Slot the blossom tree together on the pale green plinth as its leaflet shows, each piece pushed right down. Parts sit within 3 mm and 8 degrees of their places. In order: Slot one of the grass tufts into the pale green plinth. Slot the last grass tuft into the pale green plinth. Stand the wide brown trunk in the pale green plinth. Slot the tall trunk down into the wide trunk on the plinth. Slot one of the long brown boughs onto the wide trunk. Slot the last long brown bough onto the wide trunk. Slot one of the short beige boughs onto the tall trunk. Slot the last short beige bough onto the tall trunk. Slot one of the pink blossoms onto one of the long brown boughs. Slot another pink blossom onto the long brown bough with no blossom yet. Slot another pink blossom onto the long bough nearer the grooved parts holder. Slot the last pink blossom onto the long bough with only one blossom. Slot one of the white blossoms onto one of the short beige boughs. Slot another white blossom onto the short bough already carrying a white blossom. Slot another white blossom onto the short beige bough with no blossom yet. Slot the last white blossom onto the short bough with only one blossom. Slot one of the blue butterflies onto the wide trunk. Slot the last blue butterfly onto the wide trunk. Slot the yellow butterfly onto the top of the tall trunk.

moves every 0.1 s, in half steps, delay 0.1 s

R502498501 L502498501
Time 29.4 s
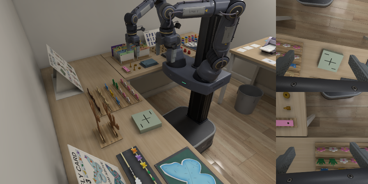C535 R484625554500600500557500418110e533543611 L530602478500600500557500418110e608542486

R502494501 L502494501
R502482501e498482499 L503482499e500482500
R503464499e498464499 L503466499e500464500
R503450499e500454500 L503450502e500454500
R502448501e502458501 L503446502e500458500
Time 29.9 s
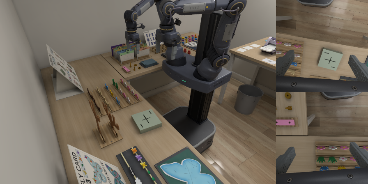C535 R484619554500600500557500418110e533538611 L530596478500600500557500418110e608536486

R502448501e502458501 L502448501e500458500
R502452501e500456500 L502454501e498456499
R503456499e498456499 L502456501e498456499
R503458499e498456499 L503456499e498456499
R502460501e498456499 L503460499e500456500
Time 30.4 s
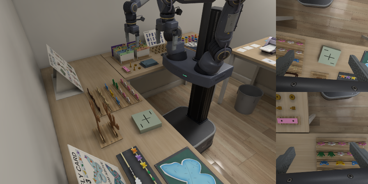C535 R484606554500600500557500418110e534526611 L530583478500600500557500418110e608525486

R502474501e497462498 L502474501e500462500
R502488501 L502488501
hold
R502498501
hold
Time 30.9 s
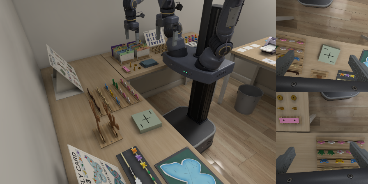C535 R484603554500600500557500418110e533521611 L530580478500600500557500418110e608520486

hold
B501501500
B505505500
B513512500
B522521500
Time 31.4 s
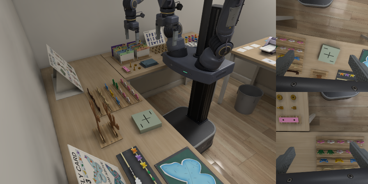C535 R484603552500600500557500418110e532521608 L530579475500600500557500418110e608520482

B530529500
B536534500
B541539500
B546544500
B548546500
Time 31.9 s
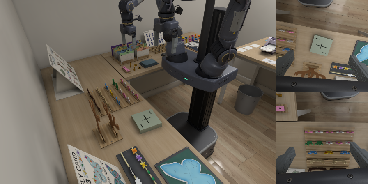C535 R478603525500600500557500418110e527521582 L524580448500600500557500418110e602520456

B550547500
B548546500
B547545500
B543541500
B539537500
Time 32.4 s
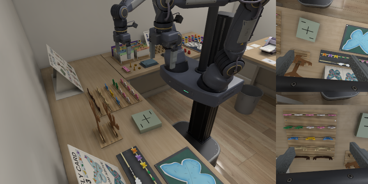C535 R472603491500600500557500418110e520521548 L518580414500600500557500418110e596520422

B532531500
B526524500
B518516500
B509509500
hold
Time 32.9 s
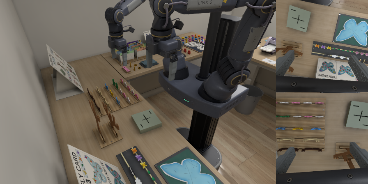C535 R468603475500600500557500418110e517521532 L514580398500600500557500418110e592520406

hold
hold
hold
hold
hold
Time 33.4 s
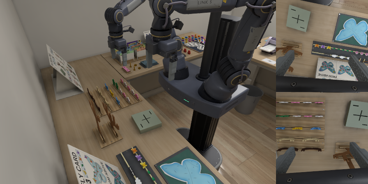C535 R468603475500600500557500418110e517521532 L514580398500600500557500418110e592520406

hold
R498494513500496500460 L517504497501504503500
R492492526500490500460 L531512489500510507500
R486508546500480500460 L544518484501518513500
R482528560500470500500 L551520481501526517500
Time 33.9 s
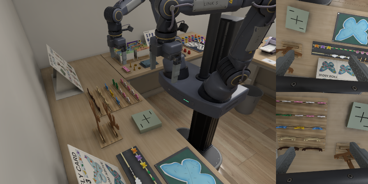C535 R466603480500600500563500422096e519521534 L519582396495600501551503414110e600520406

R479542565500464500460 L552520479501532520500
R478548562500460500460 L551520481500532522500
R479550561500460500460 L551522481500532522500
R480550559499460502460 L550520482500532522500
R481548555501462503466 L549518484501532520500
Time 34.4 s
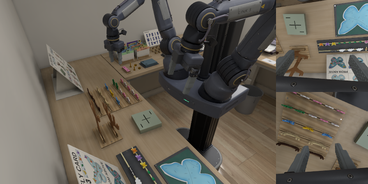C535 R460616496500600499586499449037e518522536 L532588391477597505523511403110e620520410

R482548553502462501500 L549518484501532520500
R482550553500460500500 L549518484500532522500
R485550552500460500500 L548518486500532522500
R485550552500462500500 L548518486501532520500
R483552551501460503500 L549518484501534520500
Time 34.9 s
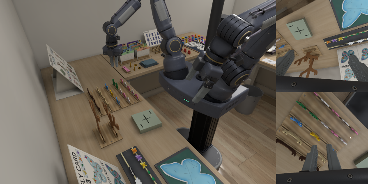C535 R455629510501600500598499482018e512524536 L544593387462591515492513401110e632522417

R482552550501460503500 L549518484500534522500
R484554549500460500500 L550518485500534522500
R485554548500462500500 L550518485501532520500
R484558549500460500500 L551518484501532520500
R483560548499460502500 L553520485500532522500
